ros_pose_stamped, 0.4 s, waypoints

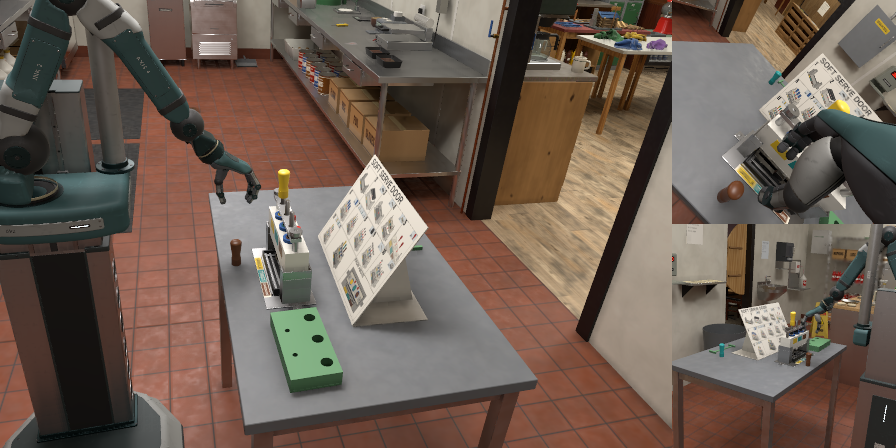R 1 456 1052, 0 0 -100, -10 100 0, 50, tips 15 15 124, 21 79 125, 4 80 125. Base. Camera 1301 288 1714, -83 28 -49, 28 96 7
pose: {position: {x: 0.0007, y: 0.4560, z: 1.0521}, orientation: {x: -0.049, y: 0.999, z: -0.001, w: 0.001}}
gripper: {position: 0.0497}
thumb: {thumb_x: 0.0149, thumb_y: 0.0146, thumb_z: 0.1244}
index: {index_x: 0.0213, index_y: 0.0790, index_z: 0.1255}
middle: {middle_x: 0.0037, middle_y: 0.0798, middle_z: 0.1255}
base: {forward: 0.0000, left: 0.0000, turn_left: 0.000}

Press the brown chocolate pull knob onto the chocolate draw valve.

pose: {position: {x: 0.0005, y: 0.4543, z: 0.9627}, orientation: {x: -0.048, y: 0.999, z: -0.001, w: 0.002}}
gripper: {position: 0.0498}
thumb: {thumb_x: 0.0151, thumb_y: 0.0144, thumb_z: 0.1244}
index: {index_x: 0.0213, index_y: 0.0792, index_z: 0.1255}
